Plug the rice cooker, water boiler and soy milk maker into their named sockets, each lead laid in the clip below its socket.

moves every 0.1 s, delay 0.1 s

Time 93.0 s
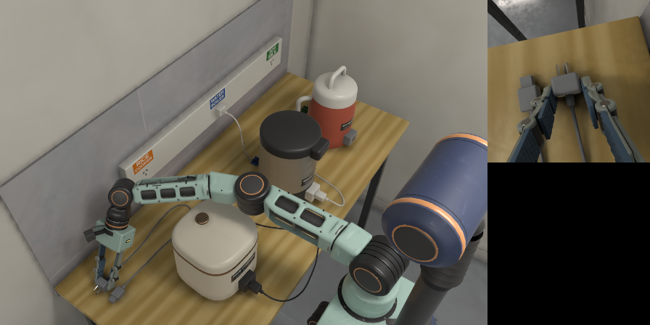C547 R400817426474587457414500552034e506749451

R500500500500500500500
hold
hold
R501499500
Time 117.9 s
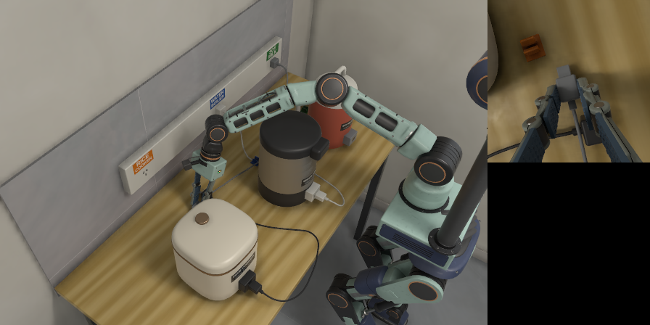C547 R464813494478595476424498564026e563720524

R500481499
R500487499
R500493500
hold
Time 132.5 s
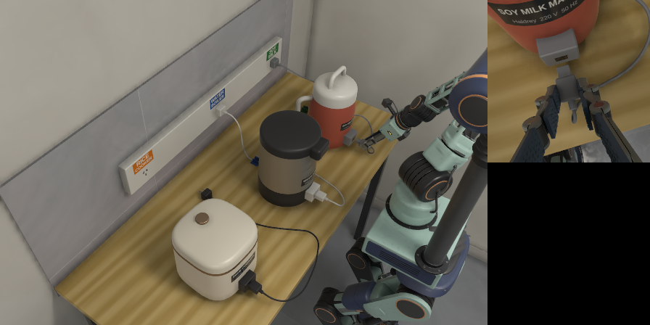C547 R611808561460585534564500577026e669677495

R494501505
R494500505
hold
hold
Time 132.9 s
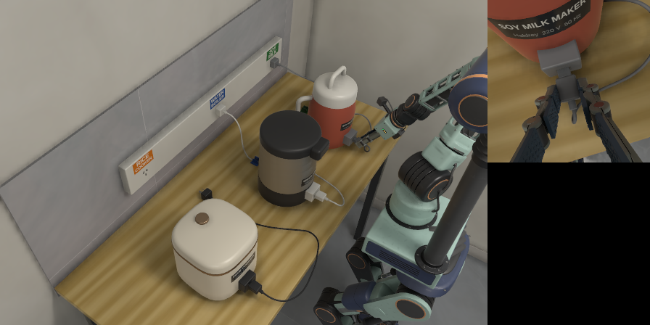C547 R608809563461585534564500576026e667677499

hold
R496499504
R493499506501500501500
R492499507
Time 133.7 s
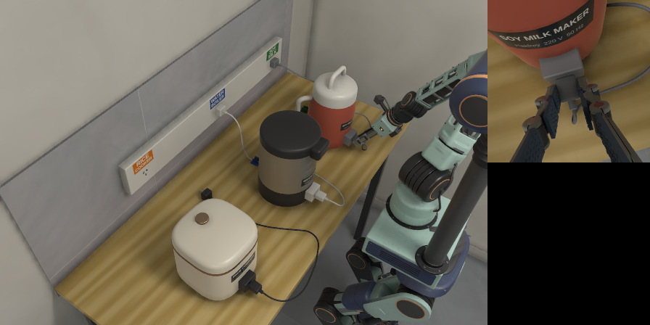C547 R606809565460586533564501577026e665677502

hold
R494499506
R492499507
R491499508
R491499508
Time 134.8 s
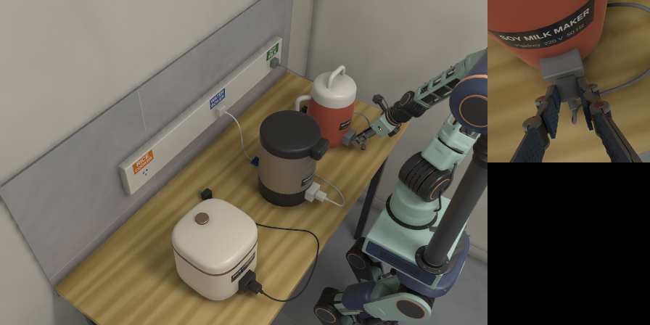C547 R605809565460586533564500577026e664677502

R502499498
R502499498500500500500
hold
hold
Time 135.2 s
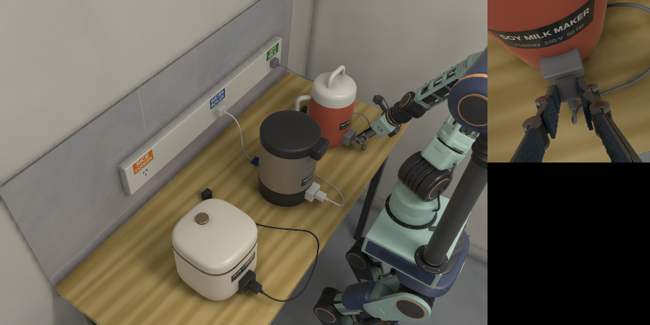C547 R605809565460585533564500577026e665677502

R501499499500500500514
R500499500
hold
R500499500
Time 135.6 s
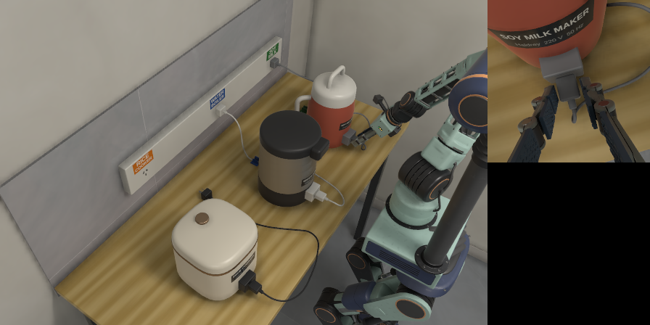C547 R606809565460586533564500577039e665677502

R502492498
R504484496
R506477494
R507472494500500501486
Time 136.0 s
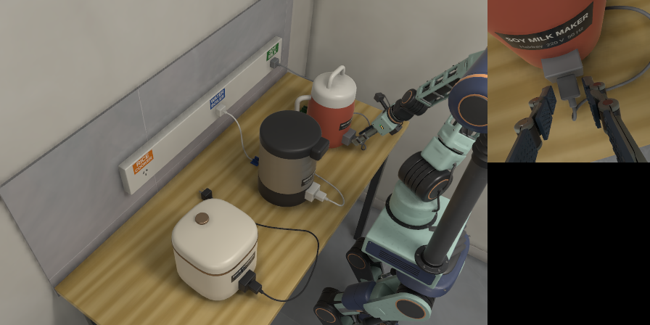C547 R606805565460586533564500577040e664675497

R507471497
R507473501500500500500
R505480506
R502488507
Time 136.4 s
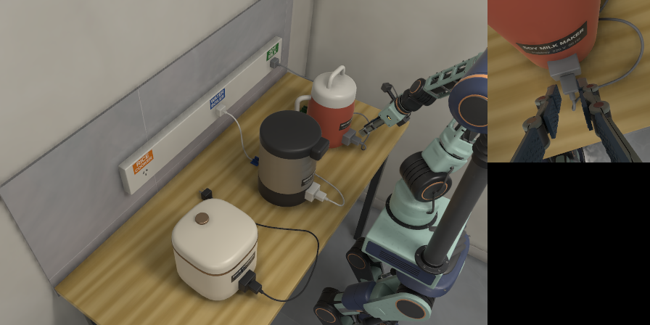C547 R610793563460586533565500576026e661670484

R501494506
R500498502
hold
hold
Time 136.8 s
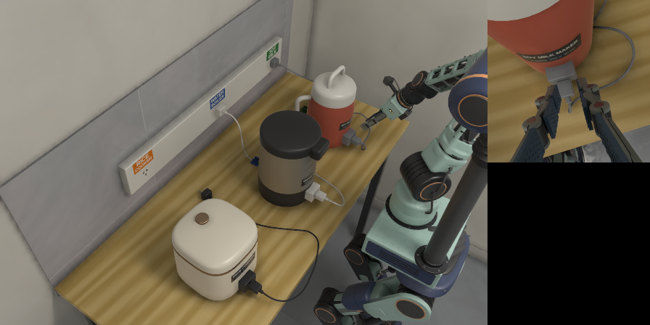C547 R610790566460586533564500576026e660669483

hold
B500496500
B500490500
B500483500
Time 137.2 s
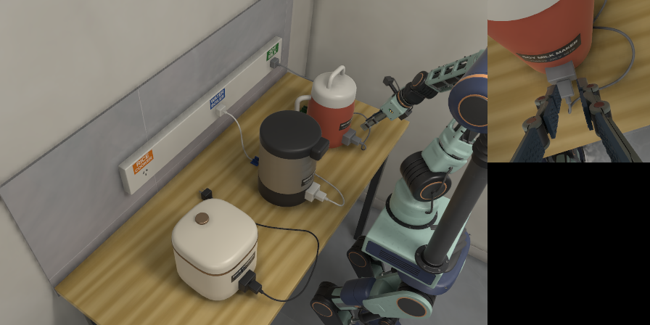C547 R611790566460585533564500576026e660669483

B500477500
B500472501
B500468501
B500467500
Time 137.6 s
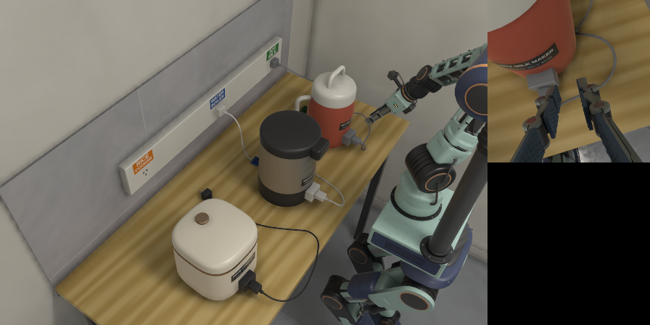C547 R616790575460585533564500577026e666669491

B500466500
B500468501
B500471501
B500474500
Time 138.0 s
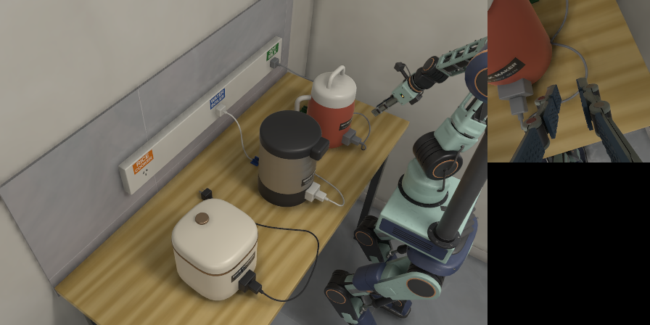C547 R625790587460585533564500577026e674669503

B500479500
B500486500
B500493500
hold
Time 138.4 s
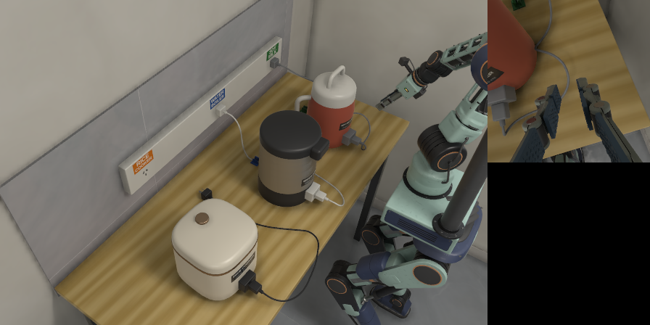C547 R629790594460585533564500577026e679669510

hold
hold
hold
hold
R493500506498498497500
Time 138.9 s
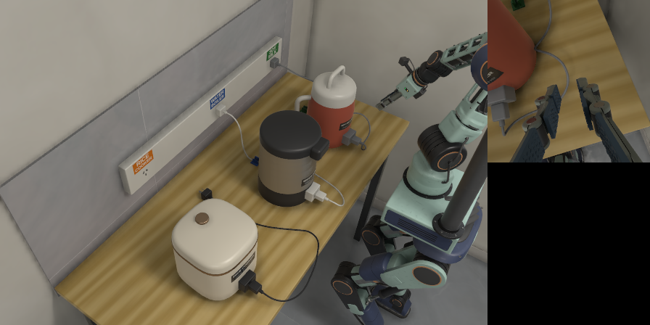C547 R629790593460585533564500577026e679669511

R485500514495496495500
R478499520494495492500e472497530
R477499522493495491500e477502533
R474499524492494490500e483508540
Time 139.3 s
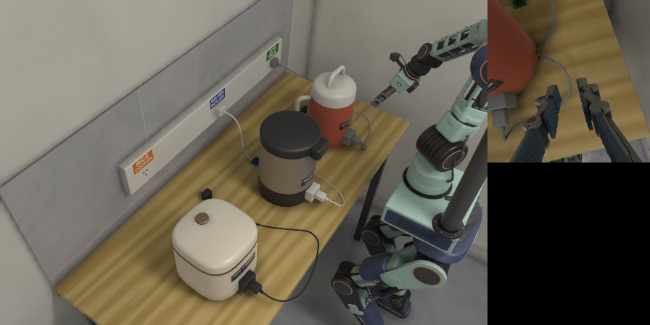C547 R624790598465590526560501580026e672668519

R472499527492493488500e485514546
R468499530492493487500
R465499531491493486500
R464500529491492486500
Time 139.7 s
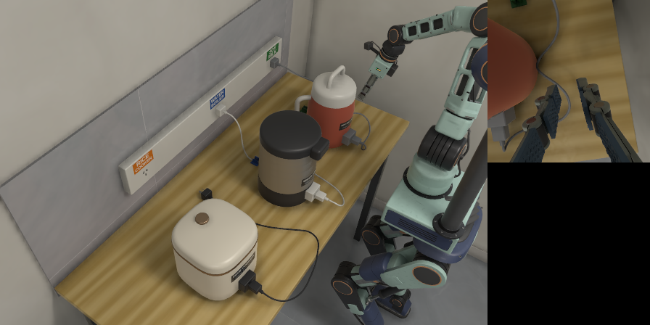C547 R612790610479597511552502585026e664673539

R462499527492491486500
R461499525493492486500
R459498524494492485500
R460499522494492485500
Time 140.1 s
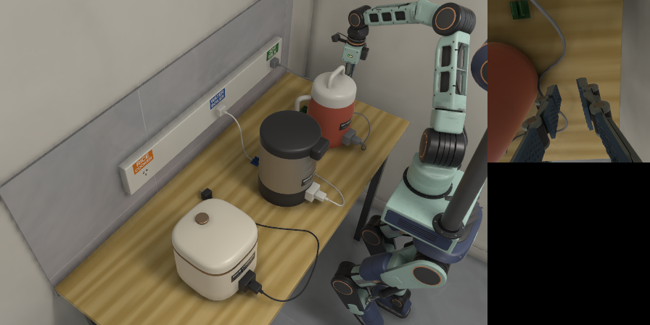C547 R596789622500600496542503591026e647687560

R463499519495492487500
R467499516496493489500
R476499511498495491500
R485500506499496494500
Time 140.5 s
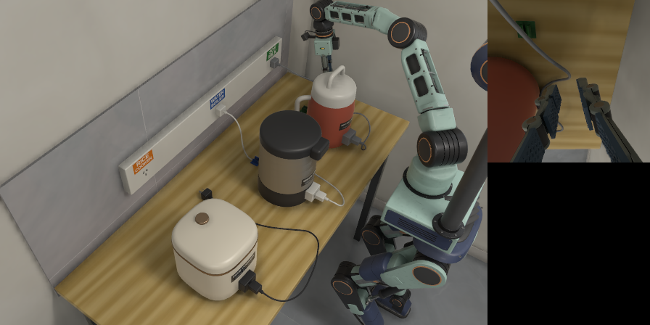C547 R580789631522597489532504595026e621707572

R494499503
hold
hold
R499500500
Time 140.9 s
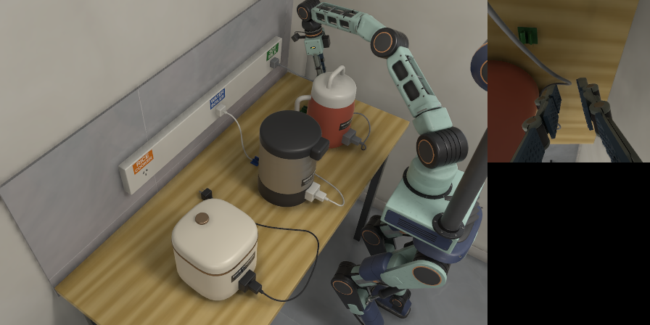C547 R576789632527595488529503596026e613713573

R500502500500499501500
R502507499501498503500
R504511498503496505500
R505513497503495506500
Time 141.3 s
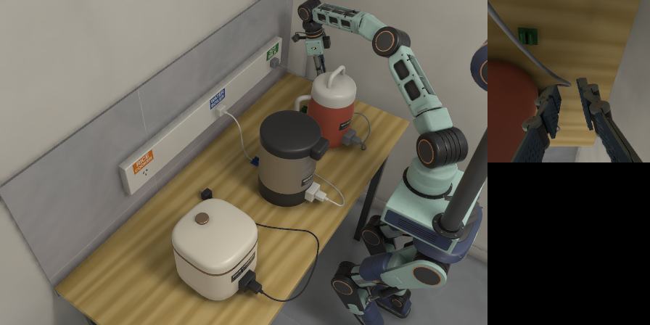C547 R576791632526596489527503596026e615712573

R505513497503495506500
R504512498503496505500
R502509498502497504500
R501504499
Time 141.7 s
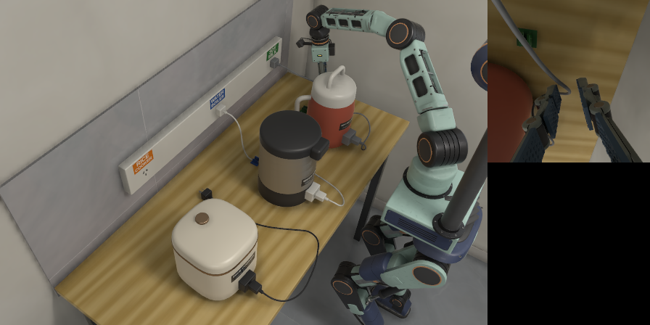C547 R578796631518598496520501598026e624704571

hold
hold
R500500500500500500474
hold
hold
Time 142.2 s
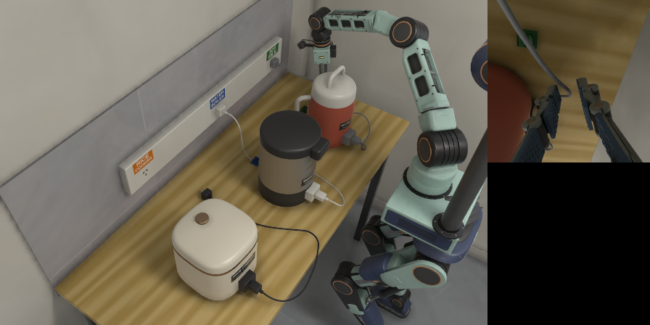C547 R579797630516599496519501598025e625703571

hold
hold
hold
hold
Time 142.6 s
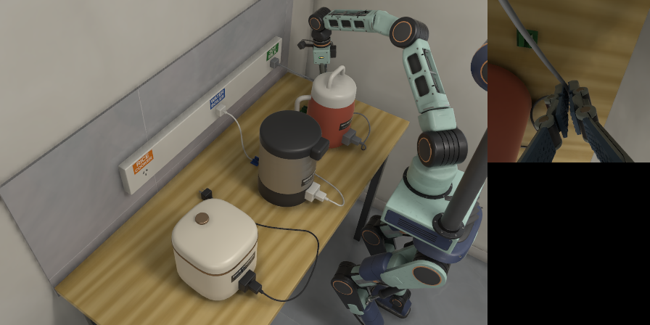C547 R579797630516599496519500598004e625703571

hold
hold
hold
R495502499500503500500
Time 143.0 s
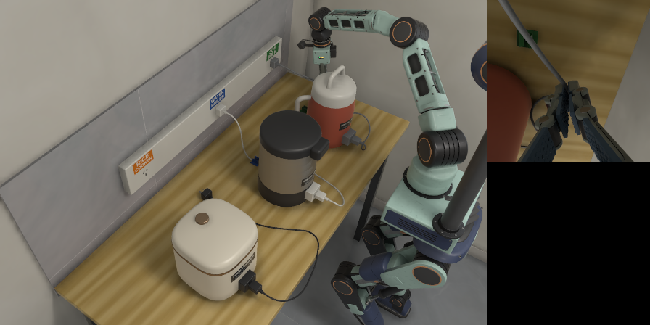C547 R579797630516599496519500598003e625703571

R489505498500507501500
R482509497500510502500
R479511496501513502500
R477511496501514502500
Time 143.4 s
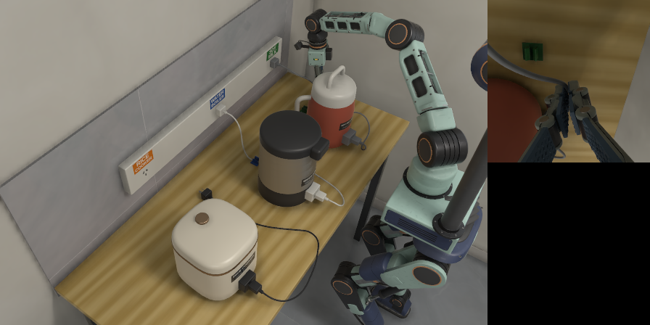C547 R573800629514599495530501595003e623706572

R477511496500514503500
R476512496500514503500
R477511496500514503500
R478511496500513503500
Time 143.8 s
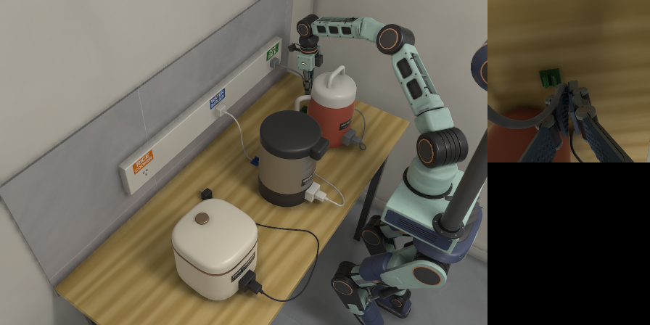C547 R563805628510599492550502587003e617710573

R481509497501512503500
R485507497501509502500
R490504498500506501500
R495502500500503501500
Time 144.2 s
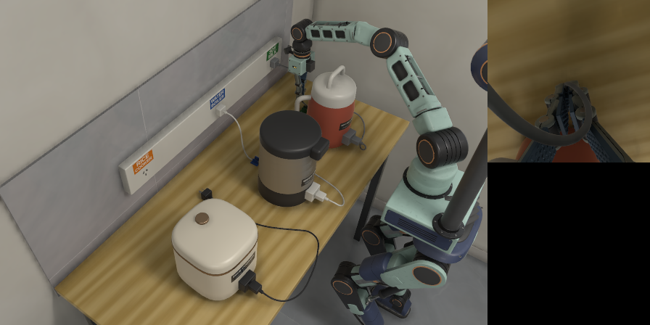C547 R556809626505600492563503577003e613713573

hold
hold
R500500500
R500502500
